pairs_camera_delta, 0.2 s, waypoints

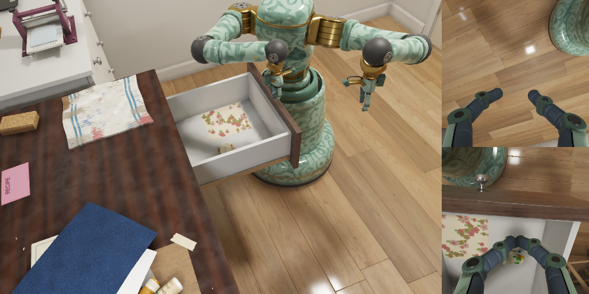R 175 -161 1148, 9 65 76, 46 65 -61, 0, tips 0 -4 97, 0 5 97. L 395 -119 992, 10 65 75, 10 -76 64, 22, tips 0 17 97, 0 -16 97. Camera 1528, -10 -65 -76

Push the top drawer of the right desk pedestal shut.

R: position x=+50 y=+10 z=+37 rotation rx=+0.0 ry=+0.1 rz=-0.1 thumb thumb_x=+0 thumb_y=+5 thumb_z=-3 index index_x=+0 index_y=-8 index_z=-4 | L: position x=+0 y=+0 z=+0 rotation rx=-0.1 ry=+0.4 rz=+0.3 grip=+1 thumb thumb_x=+0 thumb_y=+0 thumb_z=+0 index index_x=+0 index_y=+0 index_z=+0
